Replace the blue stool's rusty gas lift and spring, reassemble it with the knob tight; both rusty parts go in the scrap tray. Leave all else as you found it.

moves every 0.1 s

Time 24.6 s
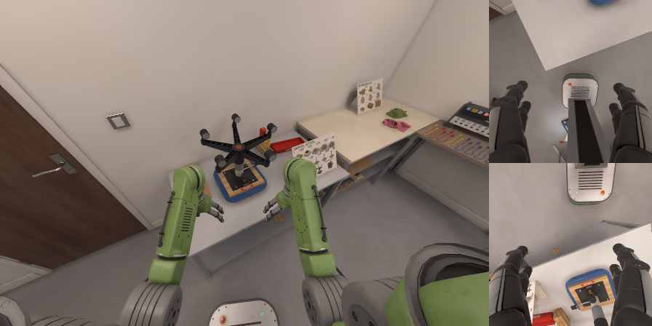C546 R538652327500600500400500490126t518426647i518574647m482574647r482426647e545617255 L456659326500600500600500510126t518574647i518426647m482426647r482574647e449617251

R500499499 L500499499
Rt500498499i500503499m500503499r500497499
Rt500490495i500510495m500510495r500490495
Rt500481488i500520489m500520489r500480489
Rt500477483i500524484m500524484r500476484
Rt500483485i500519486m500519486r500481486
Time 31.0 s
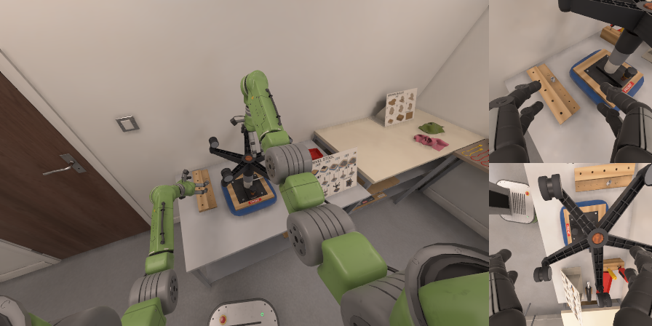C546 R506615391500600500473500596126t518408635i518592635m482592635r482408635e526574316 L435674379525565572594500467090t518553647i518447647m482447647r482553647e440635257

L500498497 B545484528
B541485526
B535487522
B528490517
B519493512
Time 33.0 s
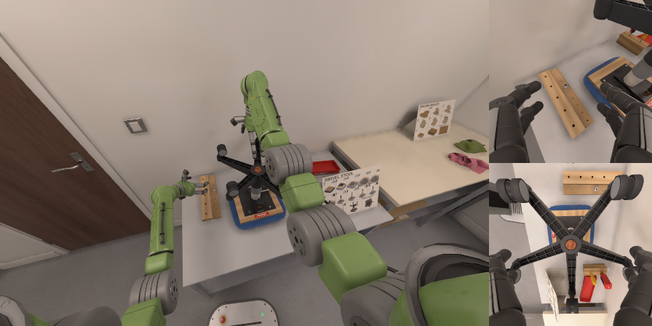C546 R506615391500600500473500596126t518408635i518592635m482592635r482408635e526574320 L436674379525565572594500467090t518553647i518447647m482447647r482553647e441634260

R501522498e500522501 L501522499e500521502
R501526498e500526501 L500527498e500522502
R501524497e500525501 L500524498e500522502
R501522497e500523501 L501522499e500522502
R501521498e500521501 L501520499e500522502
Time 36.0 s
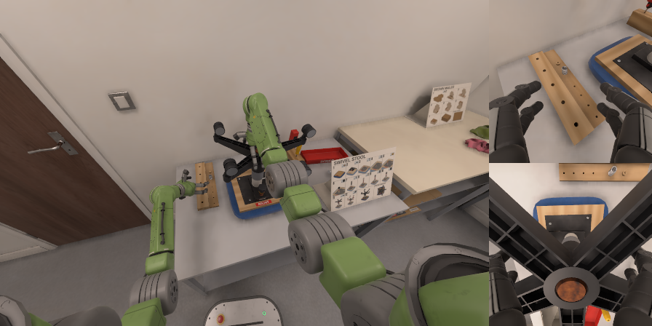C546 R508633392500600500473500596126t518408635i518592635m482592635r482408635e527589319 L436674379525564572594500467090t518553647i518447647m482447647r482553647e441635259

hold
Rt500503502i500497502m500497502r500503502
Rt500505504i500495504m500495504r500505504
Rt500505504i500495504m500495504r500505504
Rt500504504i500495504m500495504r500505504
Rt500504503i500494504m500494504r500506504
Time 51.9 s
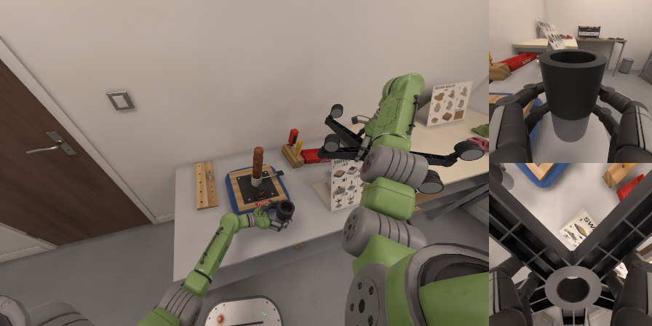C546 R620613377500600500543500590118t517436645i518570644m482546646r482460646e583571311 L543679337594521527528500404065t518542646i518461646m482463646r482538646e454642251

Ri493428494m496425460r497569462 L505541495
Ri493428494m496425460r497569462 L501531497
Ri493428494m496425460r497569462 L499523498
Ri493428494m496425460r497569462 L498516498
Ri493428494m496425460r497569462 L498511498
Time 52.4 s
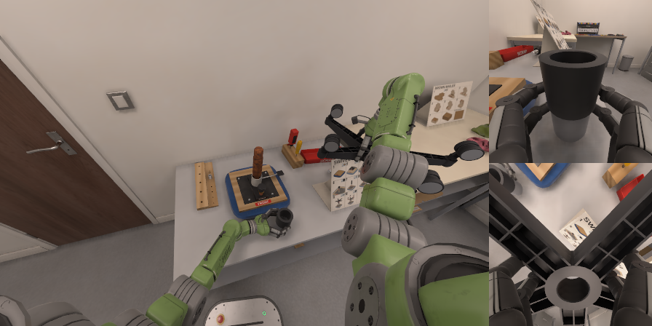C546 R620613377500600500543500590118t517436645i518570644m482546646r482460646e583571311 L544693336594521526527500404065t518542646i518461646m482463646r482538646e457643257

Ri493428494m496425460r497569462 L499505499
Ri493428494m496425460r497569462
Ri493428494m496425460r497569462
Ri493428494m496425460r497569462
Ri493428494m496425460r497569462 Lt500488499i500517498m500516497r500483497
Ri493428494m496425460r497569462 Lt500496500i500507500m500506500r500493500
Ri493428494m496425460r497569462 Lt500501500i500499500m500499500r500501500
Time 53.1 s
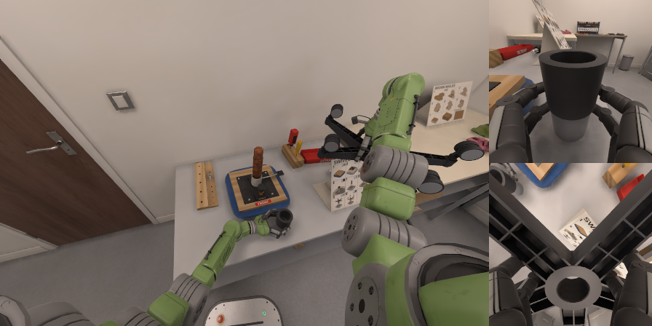C546 R620613377500600500543500590118t517436645i518570644m482546646r482460646e583571311 L544694336594521527527500404066t518542647i518460646m482463647r482539646e457643257

Ri493428494m496425460r497569462 Lt500501500i500499500m500499500r500501500
Ri493428494m496425460r497569462 Lt500501500i500498500m500499500r500502500
Ri493428494m496425460r497569462 Lt500502500i500498500m500498500r500502500
Ri493428494m496425460r497569462 Lt500505500i500495500m500494500r500506500
Ri493428494m496425460r497569462 Lt500507500i500493500m500490500r500508500
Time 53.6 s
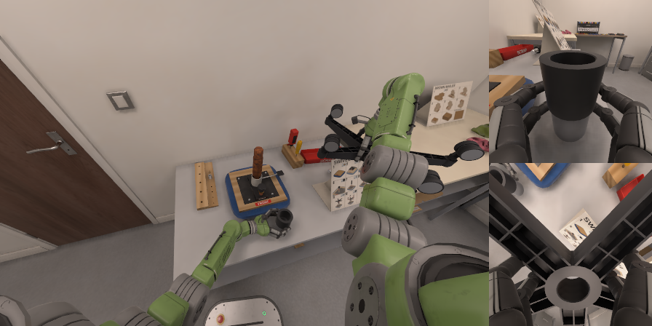C546 R620613377500600500543500590118t517436645i518570644m482546646r482460646e583571311 L544694336594521527527500404071t518545647i518457647m482460647r482542647e457643257

Ri493428494m496425460r497569462 Lt500504500r500507500
Ri493428494m496425460r497569462
Ri493428494m496425460r497569462 L498499498
Ri493428494m496425460r497569462 L492498496
Ri493428494m496425460r497569462 L484496494
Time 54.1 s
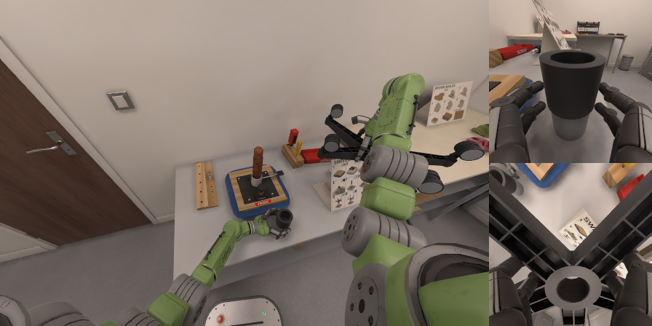C546 R620613377500600500543500590118t517436645i518570644m482546646r482460646e583571311 L543694336594521526527500404083t518550647i518451647m482451647r482549647e457643257

Ri493428494m496425460r497569462 L472494491
Ri493428494m496425460r497569462 L463493489
Ri493428494m496425460r497569462 L458492488
Ri493428494m496425460r497569462 L458489491
Ri493428494m496425460r497569462 L461484500501498498500
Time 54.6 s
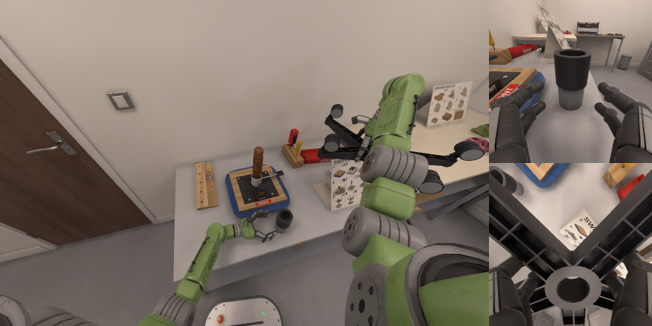C546 R620613377500600500543500590118t517436645i518570644m482546646r482460646e584571311 L525690332594521527527500404083t518550647i518451647m482451647r482549647e450645246

Ri493428494m496425460r497569462 L465478512501496497500
Ri493428494m496425460r497569462 L469471526502492495500
Ri493428494m496425460r497569462 L472465536502489494500
Ri493428494m496425460r497569462 L474462541502487494500
Ri493428494m496425460r497569462 L476461544503486494500
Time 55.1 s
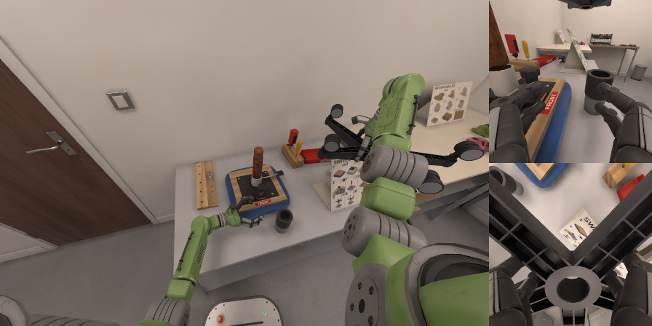C546 R621613377500600500543500590118t517436645i518570644m482546646r482460646e584571311 L511677344591514539539500408083t518550647i518451647m482451647r482549647e448644247

Ri493428494m496425460r497569462 L477462544504484494500
Ri493428494m496425460r497569462 L478463544504483495500
Ri493428494m496425460r497569462 L480466542503483495500
Ri493428494m496425460r497569462 L483468539503483496500
Ri493428494m496425460r497569462 L490477531503487497500
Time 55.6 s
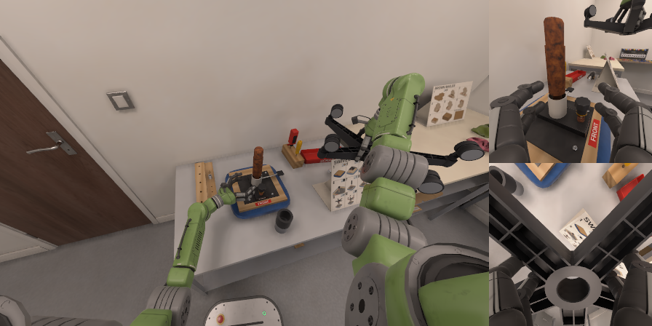C546 R621613377500600500543500590118t517436645i518570644m482546646r482460646e584571311 L500658369577503563563500423083t518550647i518451647m482451647r482549647e448642253

Ri493428494m496425460r497569462 L497486522502492498500
Ri493428494m496425460r497569462 L501494511501496499500
Ri493428494m496425460r497569462
Ri493428494m496425460r497569462
Ri493428494m496425460r497569462
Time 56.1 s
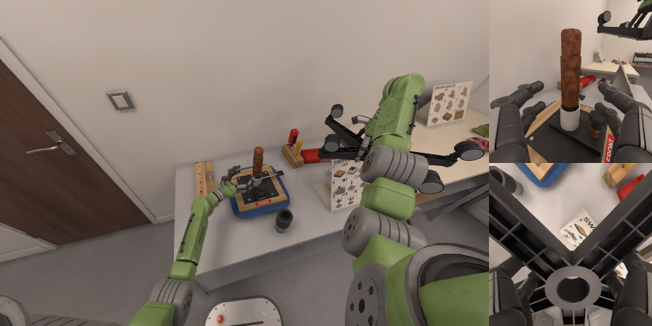C546 R621613377500600500543500590118t517436645i518570644m482546646r482460646e584571311 L498654377570500571571500430083t518550647i518451647m482451647r482549647e448641256

Ri493428494m496425460r497569462 L499498499t500496500i500502500m500502500r500498500
Ri493428494m496425460r497569462 L505498505t500494500i500505500m500505500r500495500
Ri493428494m496425460r497569462 L512499512
Ri493428494m496425460r497569462 L518499518t500498500i500504500m500504500r500496500
Ri493428494m496425460r497569462 L522498522t500502500i500501500m500501500r500499500
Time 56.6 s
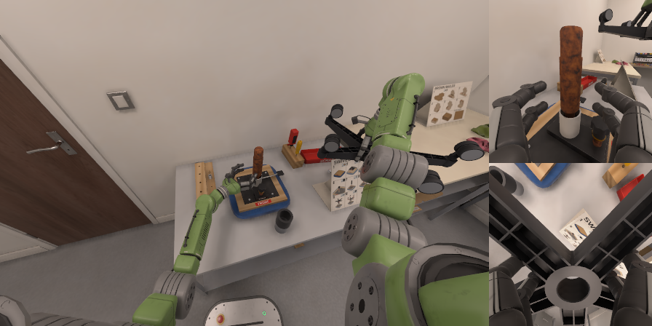C546 R621613377500600500543500590118t517436645i518570644m482546646r482460646e584571311 L503654382570500571571500430073t518544647i518456647m482455647r482545647e450640262

Ri493428494m496425460r497569462 L523498522t500501500i500504500m500504500r500496500
Ri493428494m496425460r497569462 L520498520t500494500i500512499m500512499r500488499
Ri493428494m496425460r497569462 L515499514t500499500i500501500m500501500r500498500
Ri493428494m496425460r497569462 L509498509i500496500m500496500r500504500
Ri493428494m496425460r497569462 L504498503t500502500
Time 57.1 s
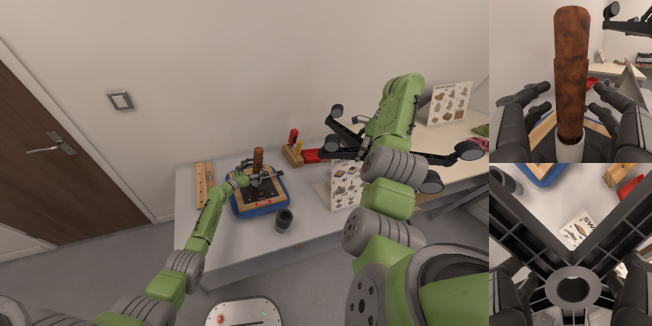C546 R620613376500600500543500590118t517436645i518570644m482546646r482460646e583571311 L513654392570500571571500430065t518543647i518461646m482461646r482539646e454636273

Ri493428494m496425460r497569462 Lm500497500
Ri493428494m496425460r497569462
Ri493428494m496425460r497569462
Ri493428494m496425460r497569462 Lt500498500i500502500m500502500r500498500
Ri493428494m496425460r497569462 Lt500495500i500505500m500505500r500495500
Ri493428494m496425460r497569462 Lt500495500
Ri493428494m496425460r497569462 Lt500495500i500505500m500505500r500495500
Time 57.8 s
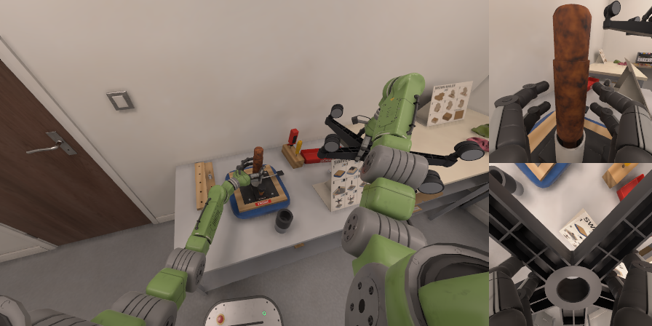C546 R620613376500600500543500590118t517436645i518570644m482546646r482460646e583571311 L514653393570500571571500430064t518540647i518460646m482460647r482540646e455636274

Ri493428494m496425460r497569462 Lt500495500i500505500m500505500r500495500
Ri493428494m496425460r497569462 Lt500495500i500505500m500505500r500495500
Ri493428494m496425460r497569462 Lt500495500i500505500m500505500r500495500
Ri493428494m496425460r497569462 Lt500495500i500505500m500505500r500495500
Ri493428494m496425460r497569462 Lt500495500i500505500m500505500r500495500
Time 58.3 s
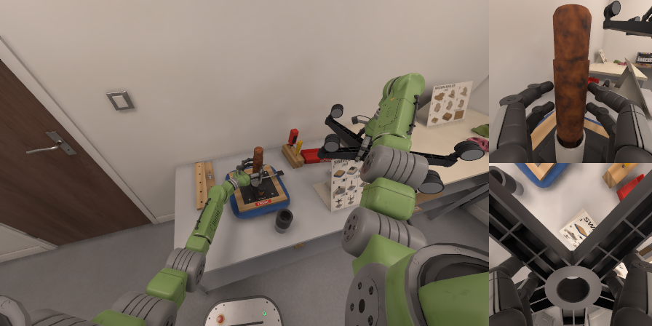C546 R620613376500600500543500590118t517436645i518570644m482546646r482460646e584571311 L514653393570500571571500430051t518533647i518466646m482466647r482534647e455636274

Ri493428494m496425460r497569462 Lt500495500i500505500m500505500r500495500
Ri493428494m496425460r497569462 Lt500500499i500500501m500505500r500499500
Ri493428494m496425460r497569462 Lt500482494i500526492m500526492r500475492
Ri493428494m496425460r497569462 Lt500462483i500551473m500550473r500450474
Ri493428494m496425460r497569462 Lt500449468i500563449m500563449r500436450
Ri493428494m496425460r497569462 Lt500450469i500562450m500562450
Ri493428494m496425460r497569462 L498498498i500562451r500438452
Ri493428494m496425460r497569462 Lt500452470m500562451
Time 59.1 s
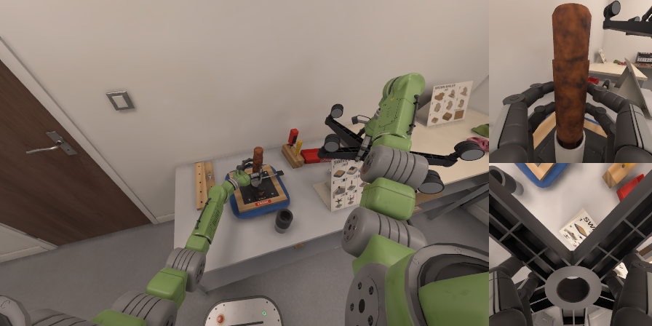C546 R620613376500600500543500590118t517436645i518570644m482546646r482460646e583571311 L514653393570500571571500430042t518528645i518471646m482471646r482529645e454635274

Ri493428494m496425460r497569462 L498493498
Ri493428494m496425460r497569462 L498487498
Ri493428494m496425460r497569462 L498476498
Ri493428494m496425460r497569462 L498462498
Ri493428494m496425460r497569462 L498452498
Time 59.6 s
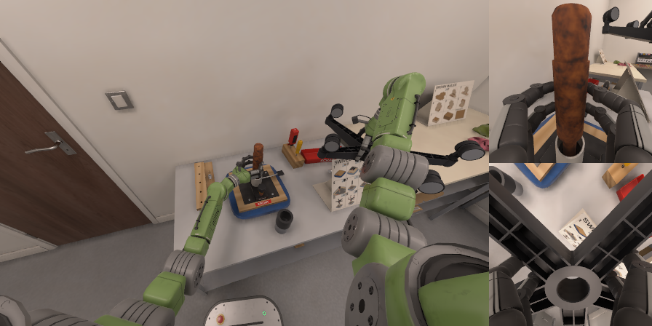C546 R620613376500600499543501590118t517436645i518570644m482546646r482460646e583571309 L514646392570501571571500430042t518529645i518471645m482471646r482529645e454635270

Ri493428494m496425460r497569462 L498448497
Ri493428494m496425460r497569462 L499456496
Ri493428494m496425460r497569462 L499478492
Ri493428494m496425460r497569462 L500487486
Ri493428494m496425460r497569462 L501488478
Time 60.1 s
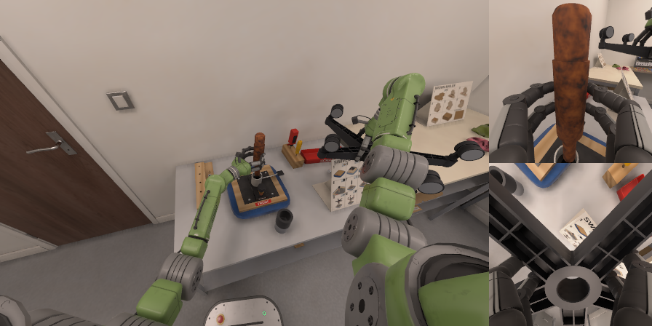C546 R620613376500600500543501590118t517436645i518570644m482546646r482460646e584571311 L514631389570501571571500430042t518529645i518471645m482471646r482529645e454632269

Ri493428494m496425460r497569462 L501484472
Ri493428494m496425460r497569462 L501477469e498499478
Ri493428494m496425460r497569462 L501475474
Ri493428494m496425460r497569462 L501479482
Ri493428494m496425460r497569462 L500488491
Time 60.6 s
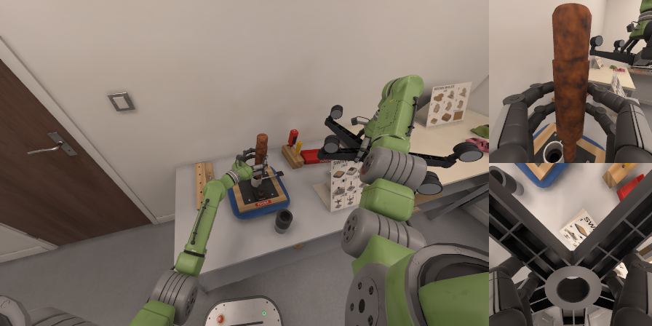C546 R620614376500600500543500590118t517436645i518570644m482546646r482460646e584572311 L515623378570500571571500430042t518529645i518471645m482471646r482529645e453634259

Ri493428494m496425460r497569462 L499494497
Ri493428494m496425460r497569462
Ri493428494m496425460r497569462
Ri493428494m496425460r497569462
Ri493428494m496425460r497569462 B501496496
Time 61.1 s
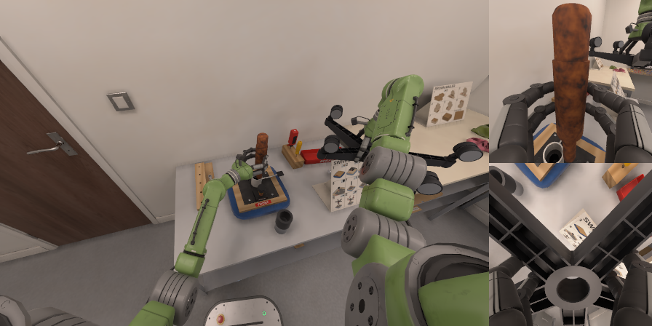C546 R620614376500600500543500590118t517436645i518570644m482546646r482460646e583572310 L515623378570500571571500430042t518529645i518471645m482471646r482529645e453633258

Ri493428494m496425460r497569462 B502489488
Ri493428494m496425460r497569462 B502480478
Ri493428494m496425460r497569462 B503471468
Ri493428494m496425460r497569462 B504462460
Ri493428494m496425460r497569462 B504455453
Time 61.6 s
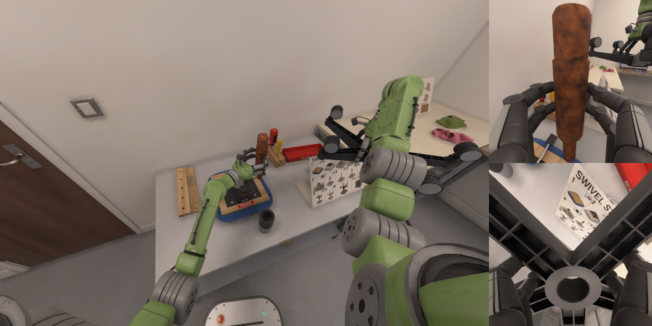C546 R621614376500600500543500590118t517436645i518570644m482546646r482460646e581572311 L516623378570500571571500430042t518529645i518471645m482471646r482529645e451633257

Ri493428494m496425460r497569462 B504450447
Ri493428494m496425460r497569462 B504446441
Ri493428494m496425460r497569462 B504443438
Ri493428494m496425460r497569462 B504442437
Ri493428494m496425460r497569462 B505441436
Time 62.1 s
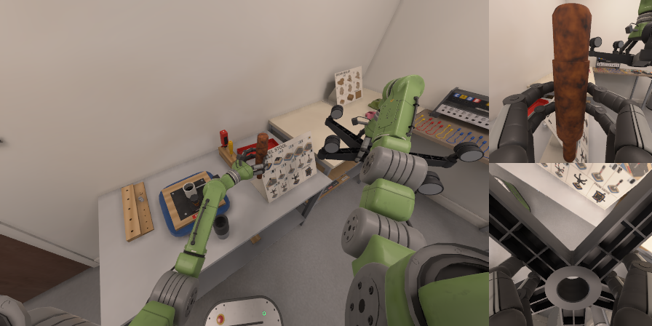C546 R621614376500600500543500590118t517436645i518570644m482546646r482460646e579572311 L515623378570500571571500430042t518529645i518471645m482471646r482529645e449633256

Ri493428494m496425460r497569462 B505442437
Ri493428494m496425460r497569462 B504444440
Ri493428494m496425460r497569462 B504448444
Ri493428494m496425460r497569462 B504453449
Ri493428494m496425460r497569462 B504459456
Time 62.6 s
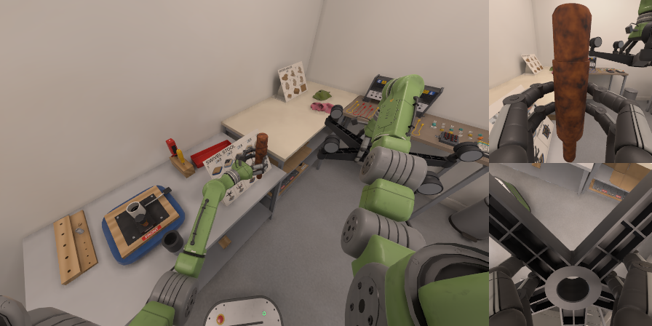C546 R620614376499600500543501590118t517436645i518570644m482546646r482460646e582572310 L515623377570501571571500430042t518529645i518471645m482471646r482529645e451633257

Ri493428494m496425460r497569462 B503467464
Ri493428494m496425460r497569462 B503475473
Ri493428494m496425460r497569462 B502483482
Ri493428494m496425460r497569462 B501492491
Ri493428494m496425460r497569462 B503498495
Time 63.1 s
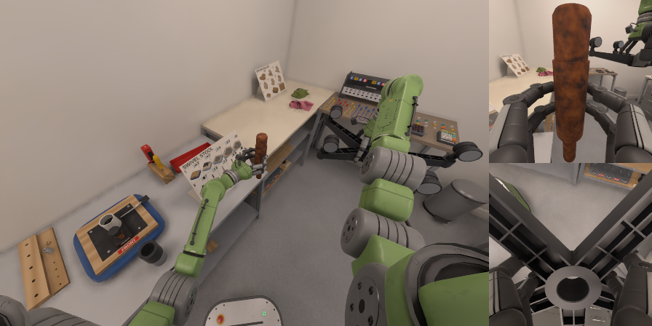C546 R619614376499600500543501590118t517436645i518570644m482546646r482460646e581572310 L514623378570501571571500430042t518529645i518471645m482471646r482529645e451634257

Ri493428494m496425460r497569462 B509500491
Ri493428494m496425460r497569462 B516500483
R501497499500500498500i493428494m496425460r497569462 B524499475
Ri493428494m496425460r497569462 B531497468
R502497500i493428493m496425459r497569462 B537495461
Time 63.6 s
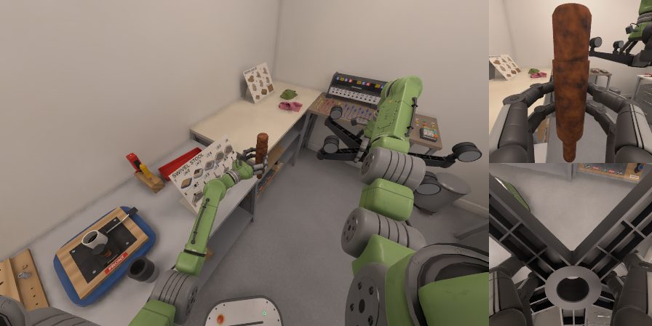C546 R621614377500600500543500590118t517436645i518570644m482546646r482460646e583572311 L516623379570500571571500430042t518529645i518471645m482471646r482529645e453633257

Ri493428494m496425460r497569462 B543495455
Ri493428494m496425460r497569462 B547495451
Ri493428494m496425460r497569462 B550495448
Ri493428494m496425460r497569462 B552494444
Ri493428494m496425460r497569462 B554494442
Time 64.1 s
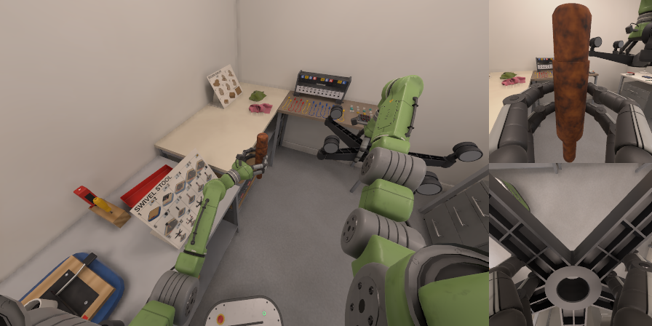C546 R621614377500600500543500590118t517436645i518570644m482546646r482460646e582572310 L515623378570500571571500430042t518529645i518471645m482471646r482529645e453633255

Ri493428494m496425460r497569462 B555494442
Ri493428494m496425460r497569462 B555494443
Ri493428494m496425460r497569462 B553494444
Ri493428494m496425460r497569462 B550494447
Ri493428494m496425460r497569462 B546495451
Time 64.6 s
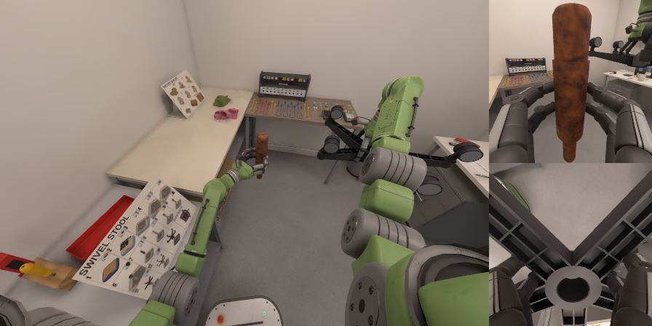C546 R621614376500600500543500590118t517436645i518570644m482546646r482460646e584572310 L515623378570501571571500430042t518529645i518471645m482471646r482529645e453633257

Ri493428494m496425460r497569462 B541496456
Ri493428494m496425460r497569462 B536497461
Ri493428494m496425460r497569462 B530497468
Ri493428494m496425460r497569462 B524498475
Ri493428494m496425460r497569462 B516499483
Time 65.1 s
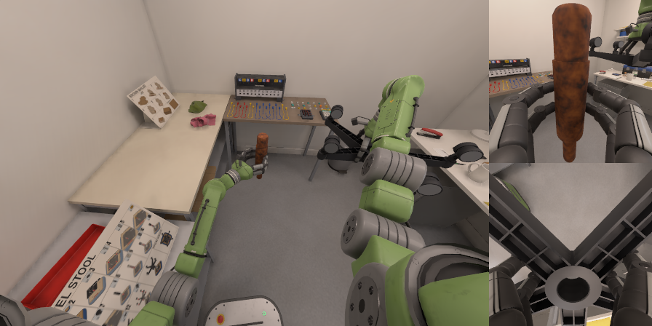C546 R620614376500600500543500590118t517436645i518570644m482546646r482460646e583572309 L515623377570500571571500430042t518529645i518471645m482471646r482529645e453633257

Ri493428494m496425460r497569462 B509500491
Ri493428494m496425460r497569462
Ri493428494m496425460r497569462
Ri493428494m496425460r497569462
Ri493428494m496425460r497569462
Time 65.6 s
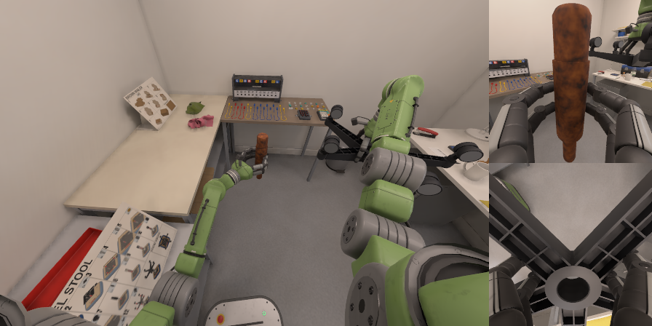C546 R621614376500600500543500590118t517436645i518570644m482546646r482460646e584572311 L515623378570500571571500430042t518529645i518471645m482471646r482529645e453634258

Ri493428494m496425460r497569462
Ri493428494m496425460r497569462
Ri493428494m496425460r497569462
Ri493428494m496425460r497569462
Ri493428494m496425460r497569462
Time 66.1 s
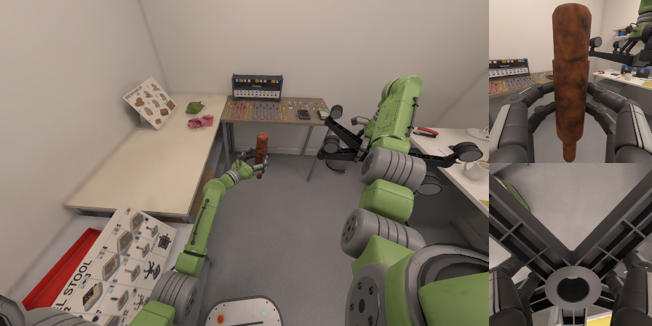C546 R620614376500600500543500590118t517436645i518570644m482546646r482460646e583572310 L515623378570500571571500430042t518529645i518471645m482471646r482529645e453633258

Ri493428494m496425460r497569462
Ri493428494m496425460r497569462 L498496497500501500500
Ri493428494m496425460r497569462 L498500494497504502500
Ri493428494m496425460r497569462 L497505489494508505500
Ri493428494m496425460r497569462 L493513481490514509500
